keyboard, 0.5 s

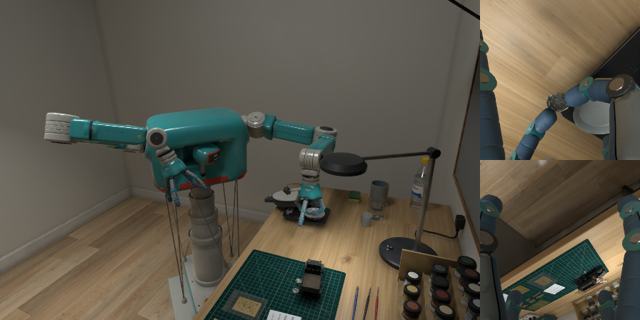R -209 475 968, 37 92 -10, 89 -39 -23, 126, tips 0 -72 123, 72 0 123, 0 72 123, -72 0 123. L 223 596 998, 0 100 -1, -84 0 55, 16, tips 0 15 111, 86 0 117, 0 -14 111, -79 0 120. Camera 666, -2 35 94, 100 5 0

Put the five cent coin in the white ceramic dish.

L> d29 f23 w59 q4 x15
